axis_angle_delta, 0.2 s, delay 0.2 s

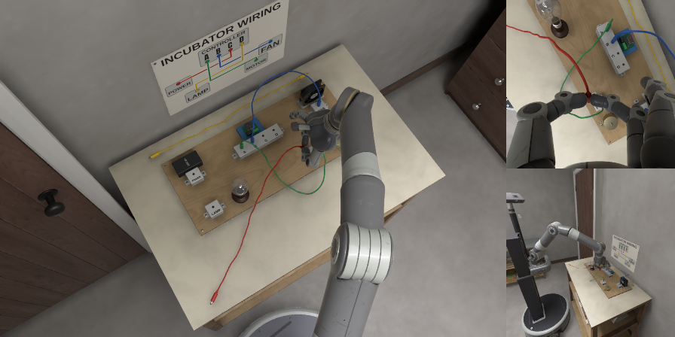R 576 -394 168, 23 24 -94, 80 -60 5, 4, tips 0 -18 159, 30 95 176, 0 9 160, -30 95 176. Base. Camera 225 46 1453, 28 -20 -94, -60 -80 0

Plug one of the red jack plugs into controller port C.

position: 7.7 2.1 -0.2; rotation: 0.76 -0.56 -0.33 17.5; gripper: 0.0; thumb: 0.0 1.6 -1.0; index: 0.0 0.0 0.0; middle: 0.0 -2.4 -1.7; ring: 0.0 0.0 0.0
base: 0.0 0.0 0.0
